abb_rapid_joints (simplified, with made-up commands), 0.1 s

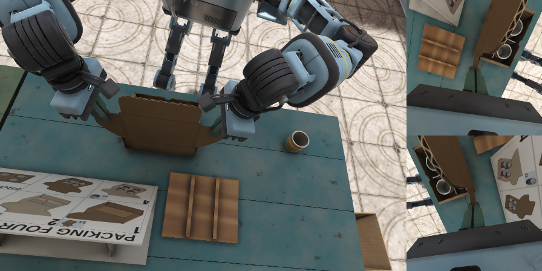R joints 132 14 -72 51 96 -102 -52, 652 -99 184, -2 24 -97, 100 6 0, 2. L joints 138 31 -84 76 105 -93 -27, 611 151 186, 7 -23 -97, -97 -26 0, 2. Torso joints 293. Base. Camera 879 104 697, -44 4 -90, -23 96 16
T_ROB_R: MoveAbsJ [132.3,13.7,-72.2,51.5,95.6,-102.0,-52.0], v10, fine, tool0;
T_ROB_R: g_MoveTo 2.0;
T_ROB_L: MoveAbsJ [138.2,30.6,-84.2,76.0,105.0,-92.9,-26.7], v10, fine, tool0;
T_ROB_L: g_MoveTo 2.0;
Set_torso [292.7];
Set_base [0.0,0.0,0.0];

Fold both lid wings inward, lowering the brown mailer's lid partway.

T_ROB_R: MoveAbsJ [131.3,17.5,-71.6,60.9,94.4,-99.8,-34.0], v400, fine, tool0;
T_ROB_R: g_MoveTo 0.0;
T_ROB_L: MoveAbsJ [139.0,32.4,-84.9,81.9,102.8,-90.4,-9.8], v300, fine, tool0;
T_ROB_L: g_MoveTo 0.0;
Set_base [0.1,-0.2,0.0];
